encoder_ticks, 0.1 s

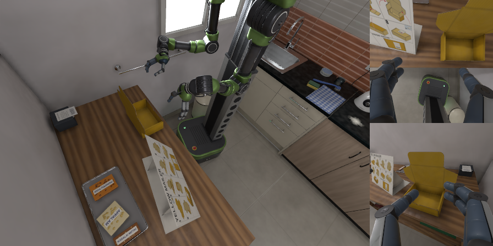R joints 11 -15 112 76 -91 20, 492 -95 1126, 77 56 -31, 59 -81 0, 50, tips 0 -34 145, 12 33 147, -12 33 146. L joints 16 -10 131 46 -99 92, 457 236 1128, 40 2 -92, 16 -99 5, 113, tips 0 66 146, 12 -65 147, -12 -64 147. Torso joints 816. Base. Camera 700 774 1834, -30 -50 -81, -92 38 11
2176,1881,3327,2917,1018,2270,50,0,-34,145,12,33,147,-12,33,146,2235,1938,3543,2570,917,3097,113,0,66,146,12,-65,147,-12,-64,147,816,0,0,2048

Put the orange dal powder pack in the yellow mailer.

2174,1882,3327,2916,1019,2271,50,0,-34,145,12,33,147,-12,33,146,2236,1939,3542,2571,916,3096,113,0,66,145,12,-64,147,-12,-64,147,816,-13,33,1985
